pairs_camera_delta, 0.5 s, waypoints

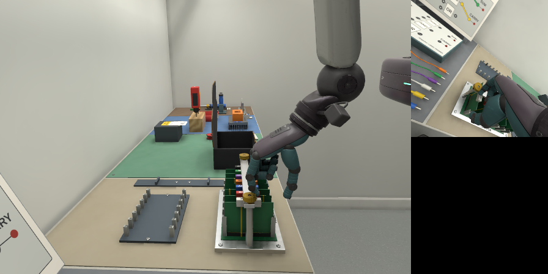R 127 106 571, 3 96 27, -99 -1 15, 28, tips 15 16 124, 14 76 125, 6 43 74, -10 41 66, -21 39 59. Base. Camera 385, -3 -96 -27

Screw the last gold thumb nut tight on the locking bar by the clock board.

position x=-25 y=+8 z=-23 rotation rx=-0.2 ry=-0.6 rz=-0.2 thumb thumb_x=+0 thumb_y=+0 thumb_z=+0 index index_x=+3 index_y=+1 index_z=+1 middle middle_x=+0 middle_y=+0 middle_z=+0 little little_x=+0 little_y=+0 little_z=+0 | base forward=+0 left=+0 turn_left=+0.1
